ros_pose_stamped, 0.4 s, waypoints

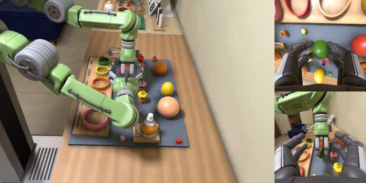R 529 -82 1061, 1 100 0, 100 -1 0, 80, tips 18 -48 146, 18 47 147, -18 47 147, -18 -47 147. L 536 -2 952, 1 -21 -98, 1 98 -21, 34, tips 19 25 146, 18 -25 146, -18 -24 146, -18 24 146. Base. Camera 519 -843 1604, 6 76 -65, 100 -3 6
right_pose: {position: {x: 0.5288, y: -0.0819, z: 1.0608}, orientation: {x: -0.503, y: -0.498, z: -0.502, w: 0.497}}
right_gripper: {position: 0.0798}
right_thumb: {thumb_x: 0.0184, thumb_y: -0.0484, thumb_z: 0.1463}
right_index: {index_x: 0.0184, index_y: 0.0473, index_z: 0.1469}
right_middle: {middle_x: -0.0184, middle_y: 0.0473, middle_z: 0.1469}
right_ring: {ring_x: -0.0184, ring_y: -0.0474, ring_z: 0.1469}
left_pose: {position: {x: 0.5360, y: -0.0016, z: 0.9521}, orientation: {x: 0.004, y: 0.994, z: -0.105, w: 0.004}}
left_gripper: {position: 0.0342}
left_thumb: {thumb_x: 0.0187, thumb_y: 0.0254, thumb_z: 0.1459}
left_index: {index_x: 0.0184, index_y: -0.0248, index_z: 0.1461}
left_middle: {middle_x: -0.0184, middle_y: -0.0239, middle_z: 0.1458}
left_ring: {ring_x: -0.0184, ring_y: 0.0243, ring_z: 0.1460}
base: {forward: 0.0000, left: 0.0000, turn_left: 0.000}

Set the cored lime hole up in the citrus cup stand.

right_pose: {position: {x: 0.5289, y: -0.0807, z: 1.0610}, orientation: {x: -0.503, y: -0.498, z: -0.502, w: 0.497}}
right_gripper: {position: 0.0796}
right_index: {index_x: 0.0184, index_y: 0.0481, index_z: 0.1460}
right_middle: {middle_x: -0.0184, middle_y: 0.0481, middle_z: 0.1460}
right_ring: {ring_x: -0.0184, ring_y: -0.0481, ring_z: 0.1460}
left_pose: {position: {x: 0.5344, y: 0.0006, z: 0.9822}, orientation: {x: 0.002, y: 0.959, z: -0.284, w: -0.001}}
left_gripper: {position: 0.0187}
left_thumb: {thumb_x: 0.0187, thumb_y: 0.0135, thumb_z: 0.1419}
left_index: {index_x: 0.0184, index_y: -0.0069, index_z: 0.1401}
left_middle: {middle_x: -0.0184, middle_y: -0.0069, middle_z: 0.1398}
left_ring: {ring_x: -0.0184, ring_y: 0.0063, ring_z: 0.1400}
